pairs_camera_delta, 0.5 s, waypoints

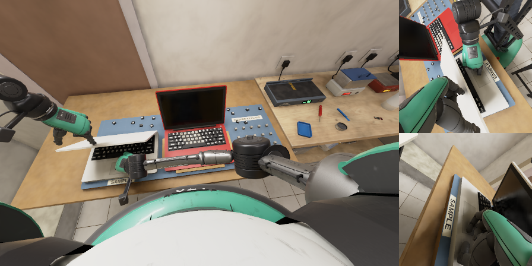R -285 158 599, 3 34 94, -97 -20 10, 9, tips 16 31 103, 18 66 104, 6 44 66, -10 42 59, -22 41 53. L -416 32 465, -49 56 67, -83 -7 -55, 51, tips 15 -2 126, 11 -91 127, 7 -45 65, -10 -42 57, -22 -41 52. Base. Head -7 58. Camera 1465, 0 -53 -85

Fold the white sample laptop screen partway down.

R: position x=+4 y=+9 z=+14 rotation rx=+0.1 ry=+1.3 rz=-0.7 grip=+1 thumb thumb_x=+1 thumb_y=-2 thumb_z=+3 index index_x=+0 index_y=-1 index_z=+3 middle middle_x=+0 middle_y=-1 middle_z=+3 ring ring_x=-1 ring_y=-1 ring_z=+2 little little_x=+1 little_y=-1 little_z=+2 | L: position x=-2 y=+20 z=+3 rotation rx=-1.1 ry=+0.1 rz=+0.4 grip=-2 thumb thumb_x=+0 thumb_y=+0 thumb_z=+0 index index_x=+4 index_y=+0 index_z=+0 middle middle_x=+0 middle_y=+0 middle_z=+0 ring ring_x=+0 ring_y=+0 ring_z=+0 little little_x=+0 little_y=+0 little_z=+0 | head pan=+0.1 tilt=+0.0
